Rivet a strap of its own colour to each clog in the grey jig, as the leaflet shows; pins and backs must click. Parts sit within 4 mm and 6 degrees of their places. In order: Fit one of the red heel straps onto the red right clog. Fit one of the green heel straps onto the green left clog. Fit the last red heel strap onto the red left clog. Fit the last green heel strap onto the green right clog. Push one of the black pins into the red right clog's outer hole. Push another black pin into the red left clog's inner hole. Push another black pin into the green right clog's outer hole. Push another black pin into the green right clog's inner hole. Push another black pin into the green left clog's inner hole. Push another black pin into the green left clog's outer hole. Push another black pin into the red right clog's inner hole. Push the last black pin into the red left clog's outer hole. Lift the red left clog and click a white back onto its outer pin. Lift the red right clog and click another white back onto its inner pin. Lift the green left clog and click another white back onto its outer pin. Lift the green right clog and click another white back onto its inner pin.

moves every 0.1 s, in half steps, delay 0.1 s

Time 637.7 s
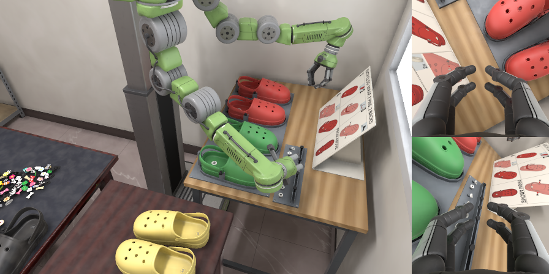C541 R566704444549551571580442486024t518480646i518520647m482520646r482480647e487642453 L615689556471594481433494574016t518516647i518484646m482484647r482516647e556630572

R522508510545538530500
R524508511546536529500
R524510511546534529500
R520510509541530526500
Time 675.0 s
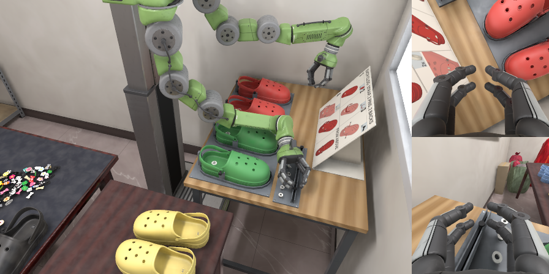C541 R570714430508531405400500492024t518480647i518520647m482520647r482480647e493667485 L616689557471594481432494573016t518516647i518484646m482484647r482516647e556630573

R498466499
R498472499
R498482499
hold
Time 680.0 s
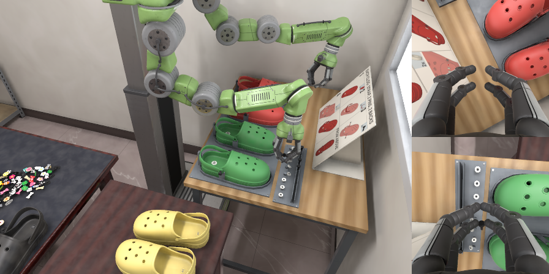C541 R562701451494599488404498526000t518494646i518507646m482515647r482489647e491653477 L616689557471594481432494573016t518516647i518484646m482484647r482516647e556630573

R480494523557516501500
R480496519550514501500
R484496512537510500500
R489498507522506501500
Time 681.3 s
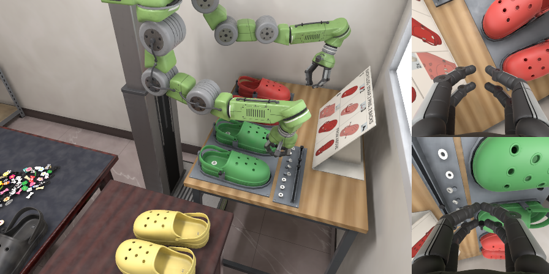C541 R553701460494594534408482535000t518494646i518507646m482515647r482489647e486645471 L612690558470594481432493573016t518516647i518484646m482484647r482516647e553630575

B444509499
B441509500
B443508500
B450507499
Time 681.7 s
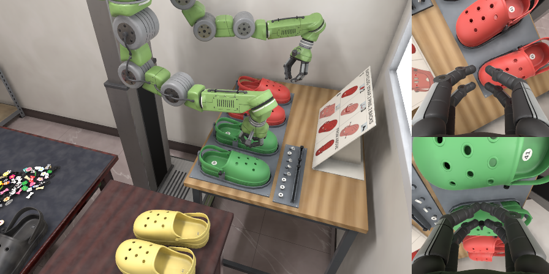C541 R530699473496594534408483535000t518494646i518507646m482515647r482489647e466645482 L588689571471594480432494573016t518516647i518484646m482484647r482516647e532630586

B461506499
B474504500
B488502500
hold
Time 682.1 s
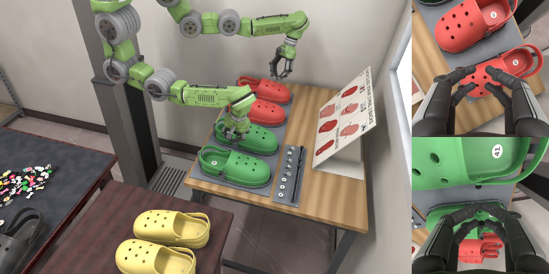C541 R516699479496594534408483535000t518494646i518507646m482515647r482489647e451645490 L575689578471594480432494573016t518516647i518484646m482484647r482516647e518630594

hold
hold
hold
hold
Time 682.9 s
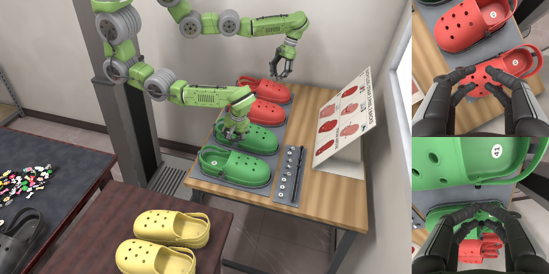C541 R517700479495594534408483535000t518494646i518507646m482515647r482489647e450645490 L576689578471594481432494573016t518516647i518484646m482484647r482516647e517630594

R500510500
R498520503501498498500
R498520503
R499516502
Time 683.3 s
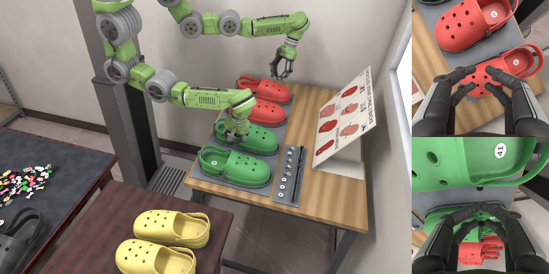C541 R517703479495594535408483534000t518494646i518507646m482515647r482489647e450647490 L576689577471594481432494573016t518516647i518484646m482484647r482516647e517630594

hold
hold
hold
hold
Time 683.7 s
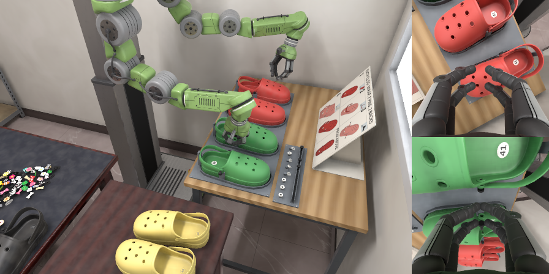C541 R518704479495594534408483534000t518494646i518507646m482515647r482489647e450648490 L576689577471594481432494573016t518516647i518484646m482484647r482516647e517630594

R495512501502500501500
R494526503
R494534503
R494534503
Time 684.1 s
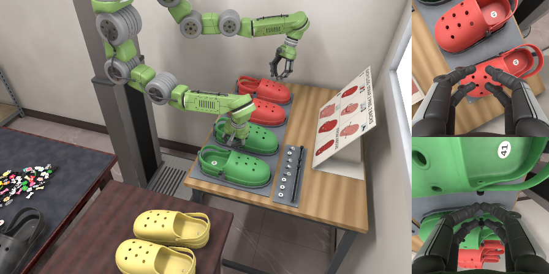C541 R517708480495593535408482534000t518494646i518507646m482515647r482489647e450649490 L576689577471594481432494573016t518516647i518484646m482484647r482516647e517630594

R492530502
R493522500
R495514501
R497506501
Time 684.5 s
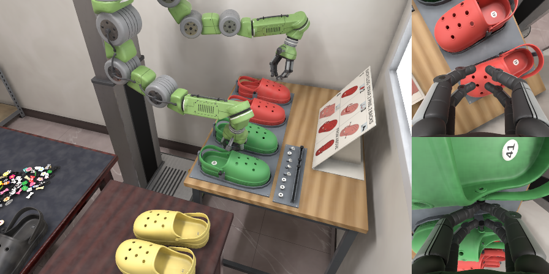C541 R516714480495593535408482534000t518494646i518507646m482515647r482489647e449652491 L576689577471594481432494573016t518516647i518484646m482484647r482516647e517630594

hold
hold
hold
R499498502
R500498504
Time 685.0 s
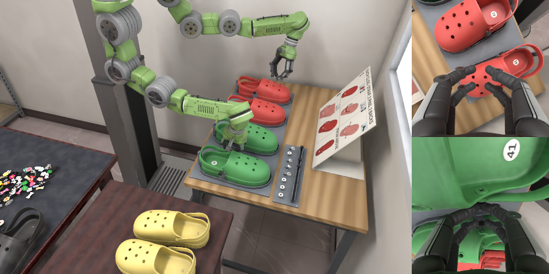C541 R516715480495593535408482534000t518494646i518507646m482515647r482489647e449653491 L576689577471594481432494573016t518516647i518484646m482484647r482516647e517630594

R501498505
R501498505
R500498504
R499500506
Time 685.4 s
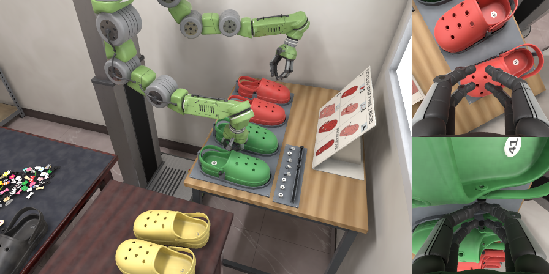C541 R517714481495593535408482534000t518494646i518507646m482515647r482489647e449653491 L576689577471594481432494573016t518516647i518484646m482484647r482516647e517630594

hold
R496498502
R496498502
hold
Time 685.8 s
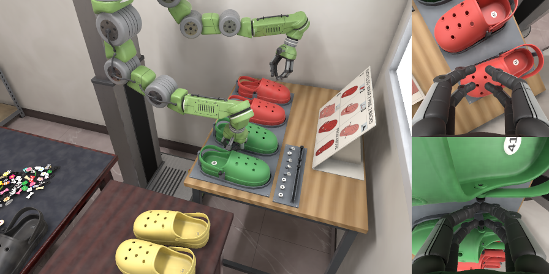C541 R516714482495593535408482534000t518494646i518507646m482515647r482489647e449653491 L576689577471594481432494573016t518516647i518484646m482484647r482516647e517630594

R499498506
R499498509
R501500510
R501500510
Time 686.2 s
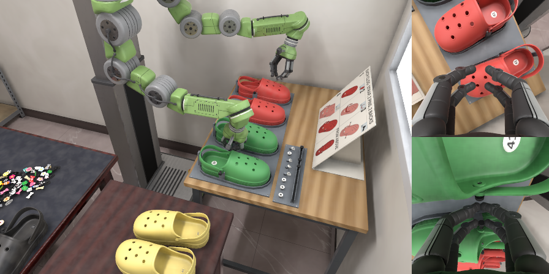C541 R516715483495593535408482534000t518494646i518507646m482515647r482489647e448653492 L576689577471594481432494573016t518516647i518484646m482484647r482516647e517630594

R500498507
R500498504
hold
hold
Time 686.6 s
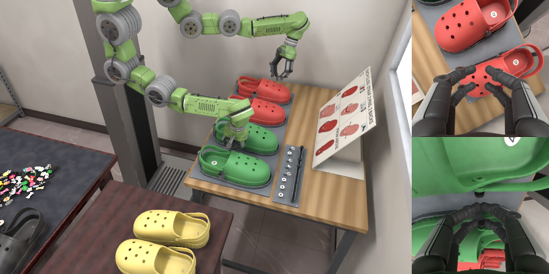C541 R517715484495594535408482534000t518494646i518507646m482515647r482489647e449653492 L576689577471594481432494573016t518516647i518484646m482484647r482516647e517630594

hold
hold
hold
Rt500499499i500499499m500496498r500504498
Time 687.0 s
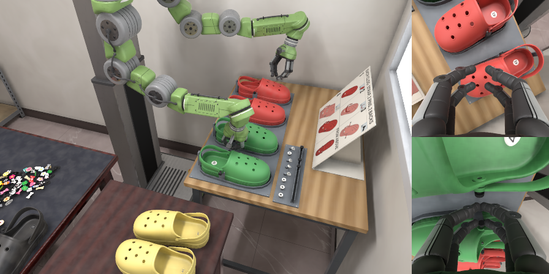C541 R517715484495594535408482534000t518494646i518507646m482515647r482489647e449653492 L576689577471594481432494573016t518516647i518484646m482484647r482516647e517630594

Rt500494500i500505500m500499499r500499499
Rt500490501i500510501m500502500r500494500
Rt500491501i500510501m500502500r500493500
Rm500502501r500493501
Rm500501500r500493501
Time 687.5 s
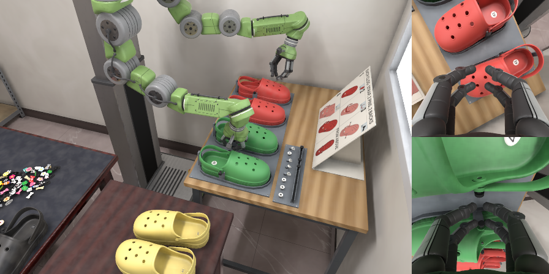C541 R517715484495594535408482534013t518485647i518514646m482516646r482487646e449653492 L576689577471594481432494573016t518516647i518484646m482484647r482516647e517630594

Rt500499500r500494501
Rr500494501
Rr500497501
Rr500501500
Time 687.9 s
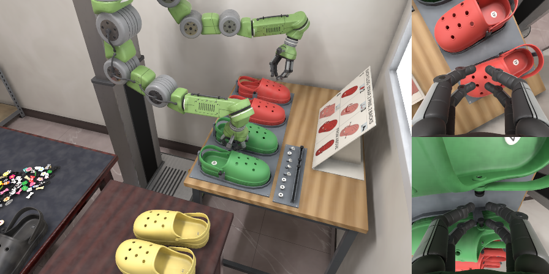C541 R517715484495593535408482534018t518483647i518517647m482517647r482481647e449653492 L576689577471594481432494573016t518516647i518484646m482484647r482516647e517630594

hold
Rr500503500
hold
Rr500501500
R496500500
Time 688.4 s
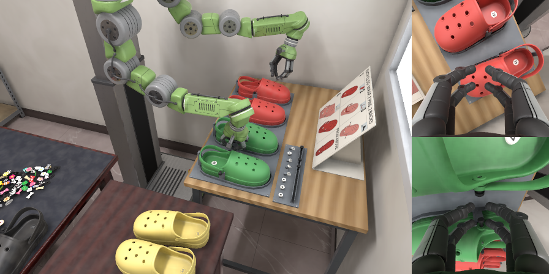C541 R517715484495593535408482534019t518483647i518517647m482517647r482482647e449653492 L576689577471594481432494573016t518516647i518484646m482484647r482516647e517630594

R495502497
R493504496
R493504496
R495502497
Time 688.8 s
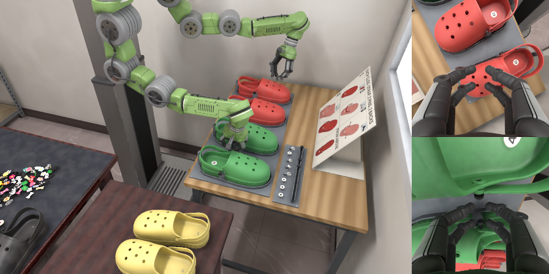C541 R516715484495593535408482534019t518483647i518517647m482517647r482482647e448653492 L576689577471594481432494573016t518516647i518484646m482484647r482516647e517630594

R497502498
R497502498
hold
hold
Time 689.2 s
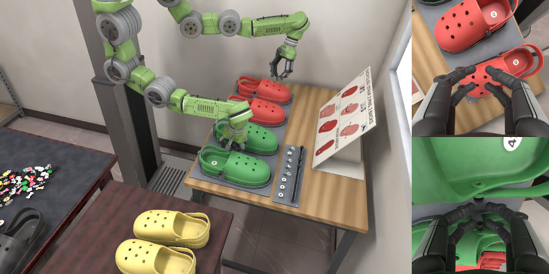C541 R516716483495593535408482534019t518483647i518517647m482517647r482482647e448654492 L576689577471594481432494573016t518516647i518484646m482484647r482516647e517630594

Rt500505500i500495500m500496500r500505500
Rm500495500r500506500
Rt500505500i500495500
Rt500505500i500495500m500495500r500506500
Rt500505500i500495500m500499500r500501500
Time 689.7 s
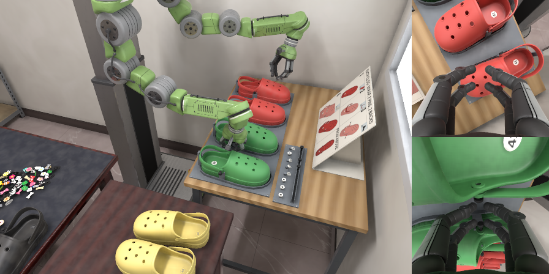C541 R516716483495593535408482534010t518487647i518513647m482514647r482486647e448654492 L576689577471594481432494573016t518516647i518484646m482484647r482516647e517630594

Rt500505500i500495500r500501499
Rt500505500i500495500m500500499
Rt500501500i500499500m500497499r500504499
Rt500503498i500495497m500492497r500509497
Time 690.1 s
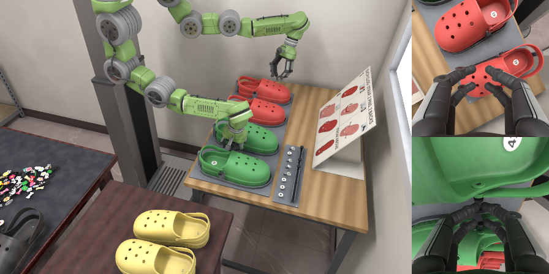C541 R516716483495593535408482534000t518493647i518508647m482514647r482487647e448654492 L576689577471594481432494573016t518516647i518484646m482484647r482516647e517630594

Rt500506496i500490494m500487495r500514495
Rt500508496i500488494m500485494r500516494
Rt500502499i500496498m500492497r500508497
Rt500501500i500498499m500494498r500506498
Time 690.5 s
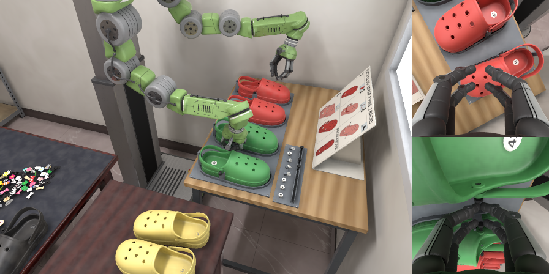C541 R516716483495593535408482534000t518494646i518506645m482513647r482489647e448654492 L576689577471594481432494573016t518516647i518484646m482484647r482516647e517630594

Rt500500499
R499496502t500501499
hold
R500496500
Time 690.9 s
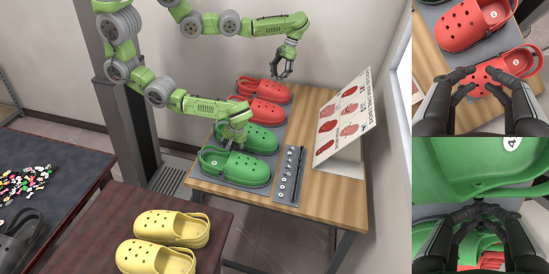C541 R516716483495593535408482534000t518493646i518507645m482513647r482488647e448654492 L576689577471594481432494573016t518516647i518484646m482484647r482516647e517630594

R500494500i500497499
R501494503
hold
R499498502
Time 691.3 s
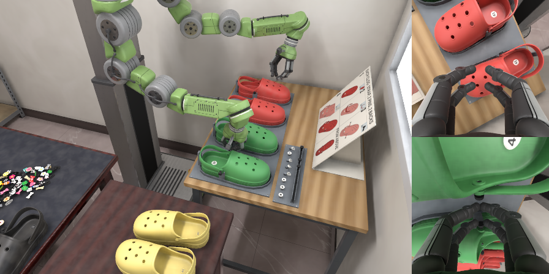C541 R516715484495593535408482534000t518493646i518506645m482513647r482488647e448653492 L576689577471594481432494573016t518516647i518484646m482484647r482516647e517630594

R499498502
hold
R499498502
hold
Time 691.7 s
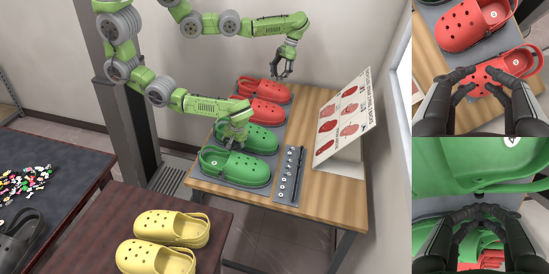C541 R517715484495594535408482534000t518493646i518506645m482513647r482489647e448653492 L576689577471594481432494573016t518516647i518484646m482484647r482516647e517630594

hold
hold
Rt500500499i500500499m500496498r500504498
Rt500495500i500505500m500500499r500499499
Rt500491501i500510501m500504500r500495500
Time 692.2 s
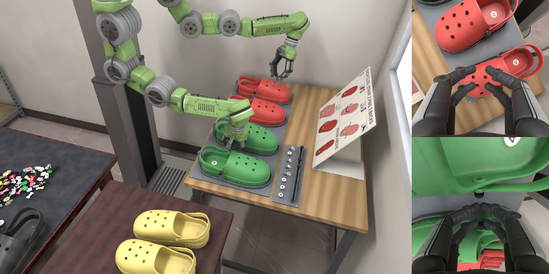C541 R517715484495593535408482534000t518493645i518507645m482513647r482489647e448653492 L576689577471594481432494573016t518516647i518484646m482484647r482516647e517630594

Rt500491501i500510501m500504500r500494500
Rm500504500r500494500
Rm500502500r500497500
hold
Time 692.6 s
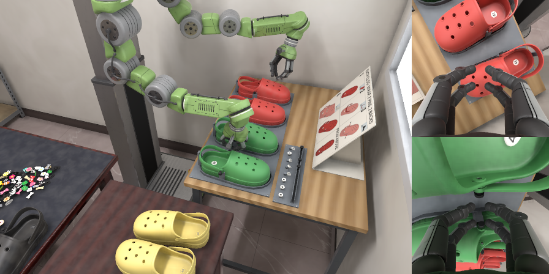C541 R517715484495593535408482534017t518483646i518516646m482517647r482483647e448653492 L576689577471594481432494573016t518516647i518484646m482484647r482516647e517630594

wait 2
R498490499
R498480499
R497472501
R497466498
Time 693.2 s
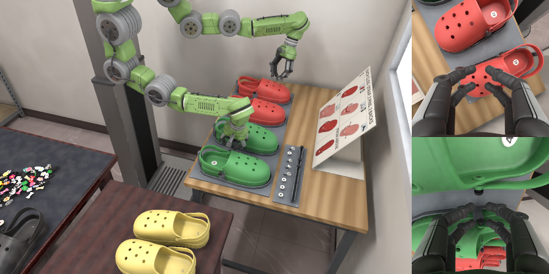C541 R517712484495594535408482534018t518483646i518517646m482518647r482482647e448652492 L576689577471594481432494573016t518516647i518484646m482484647r482516647e517630594

R498456487499500497500
R499448474
R497442457499500495500
R497436441497502489500
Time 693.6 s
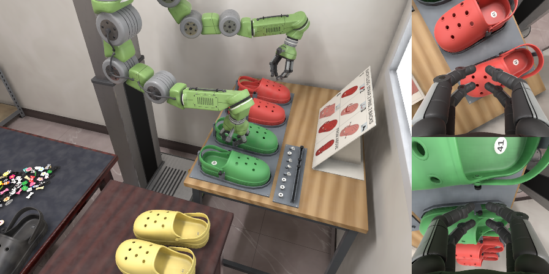C541 R517703480497594535407484534018t518483646i518517646m482518647r482482647e448648491 L576689578471594481432494573016t518516647i518484646m482484647r482516647e517630594

R498438432495502488500
R497448434496502491500
R497462450497502494500
R498474467497500494500
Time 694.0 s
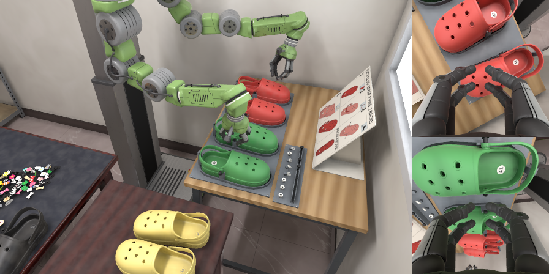C541 R517691466505595532407492536018t518483646i518517646m482518647r482482647e448643487 L576689577471594481432494573016t518516647i518484646m482484647r482516647e517630594

R499486486498500496500
hold
R497498501
hold
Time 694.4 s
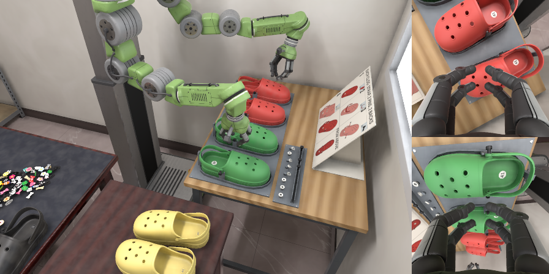C541 R517688463507595531407495536018t518483646i518517646m482518647r482482647e449642485 L576689577471594481432494573016t518516647i518484646m482484647r482516647e517630594

hold
B506500500
B516500500
B527500500
B535501500
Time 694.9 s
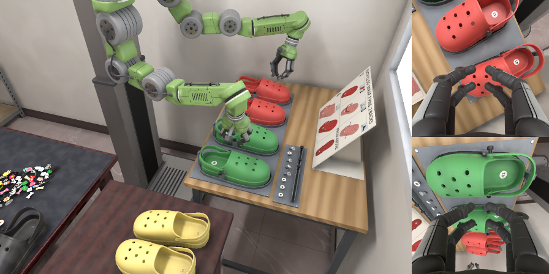C541 R519688463507595531407495536018t518483646i518517646m482518647r482482647e451642484 L577688577471594481432495573016t518516647i518484646m482484647r482516647e520630593

B542501500
B547501500
B547501500
B545501500
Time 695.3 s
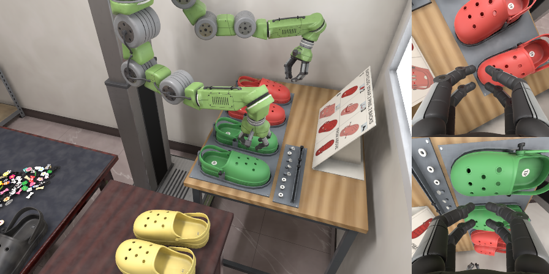C541 R536689457506595531407494536018t518483646i518517646m482518647r482482647e468642479 L595689571471594481432494573016t518516647i518484646m482484647r482516647e536630587

B539501500
B531500500
B521500500
B511500500
